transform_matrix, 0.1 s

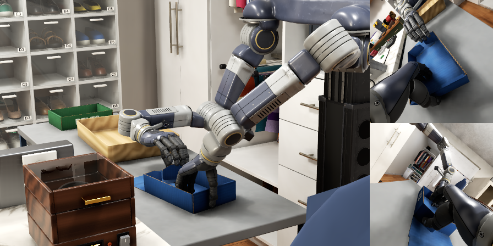R 474 -32 909, -13 62 -77, -15 76 64, 51, tips 16 14 124, 21 80 125, 4 80 125, -13 80 122, -28 83 109. L 503 153 877, -1 3 -100, -24 97 4, 62, tips 15 -9 124, 20 -89 125, 5 -83 125, -13 -85 122, -27 -86 109. Base. Camera 1220 1448 1466, -45 -86 -25, -88 47 -2
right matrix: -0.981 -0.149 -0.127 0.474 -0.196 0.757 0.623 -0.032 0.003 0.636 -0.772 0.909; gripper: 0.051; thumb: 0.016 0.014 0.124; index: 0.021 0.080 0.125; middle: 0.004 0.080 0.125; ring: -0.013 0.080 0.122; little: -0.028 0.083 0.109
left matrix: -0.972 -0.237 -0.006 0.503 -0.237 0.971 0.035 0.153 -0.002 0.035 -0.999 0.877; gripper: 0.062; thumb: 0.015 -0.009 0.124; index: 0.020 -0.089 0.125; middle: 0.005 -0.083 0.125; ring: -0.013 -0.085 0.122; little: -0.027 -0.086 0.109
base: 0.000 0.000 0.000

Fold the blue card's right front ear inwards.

right matrix: -0.982 -0.138 -0.128 0.478 -0.188 0.737 0.649 -0.007 0.005 0.662 -0.750 0.911; gripper: 0.054; thumb: 0.015 0.012 0.124; index: 0.021 0.081 0.125; middle: 0.004 0.081 0.125; ring: -0.013 0.082 0.122; little: -0.028 0.084 0.109
left matrix: -0.973 -0.232 -0.020 0.501 -0.233 0.970 0.070 0.155 0.003 0.073 -0.997 0.865; gripper: 0.046; thumb: 0.015 -0.017 0.124; index: 0.021 -0.084 0.126; middle: 0.004 -0.081 0.125; ring: -0.013 -0.081 0.122; little: -0.027 -0.083 0.109
